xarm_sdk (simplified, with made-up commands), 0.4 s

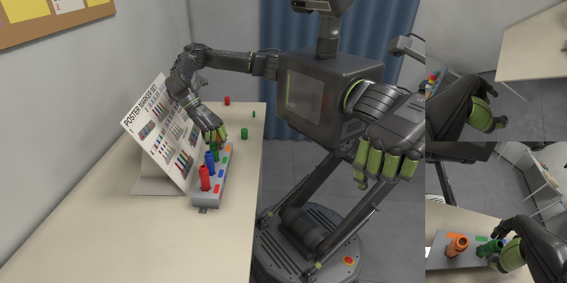R 392 -78 110, 0 0 -100, -45 89 0, 33, tips 15 23 125, 24 70 125, 6 71 125, -10 40 66, -21 39 60. L 340 431 300, 0 0 -100, -100 9 0, 27, tips 15 -17 125, 15 -75 125, 6 -44 74, -10 -41 66, -21 -39 59. Base. Camera 700 627 599, -34 -78 -53, -89 44 -8
right.set_servo_cartesian([392.4, -77.8, 110.0, -179.9, 0.1, -153.3])
right.set_gripper_position(288)
right.move_thumb(15.0, 22.9, 124.6)
right.move_index(24.1, 70.1, 125.0)
right.move_middle(6.2, 70.9, 125.2)
right.move_ring(-9.6, 40.1, 65.8)
right.move_little(-21.0, 39.4, 59.5)
left.set_servo_cartesian([340.2, 430.5, 300.5, 179.8, -0.2, -94.9])
left.set_gripper_position(242)
left.move_thumb(15.2, -17.3, 124.9)
left.move_index(15.4, -75.4, 125.5)
left.move_middle(6.1, -43.9, 74.2)
left.move_ring(-9.9, -40.6, 65.7)
left.move_little(-21.1, -38.9, 59.3)
base.move(0.0, 0.0, 0.0)

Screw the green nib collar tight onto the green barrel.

right.set_servo_cartesian([393.6, -76.1, 110.0, -179.7, 0.1, -104.7])
right.set_gripper_position(287)
right.move_thumb(15.1, 24.0, 124.6)
right.move_index(24.1, 70.5, 124.9)
right.move_middle(6.2, 70.5, 125.2)
right.move_ring(-9.6, 40.2, 65.6)
right.move_little(-21.1, 39.3, 59.2)
left.set_servo_cartesian([340.4, 431.0, 300.3, 179.7, -0.3, -94.9])
left.move_thumb(15.3, -17.4, 124.9)
left.move_index(15.3, -76.0, 125.4)
left.move_middle(6.0, -44.0, 74.4)
left.move_ring(-10.1, -40.6, 65.4)
left.move_little(-20.8, -38.8, 59.4)
base.move(0.0, 0.2, 0.0)
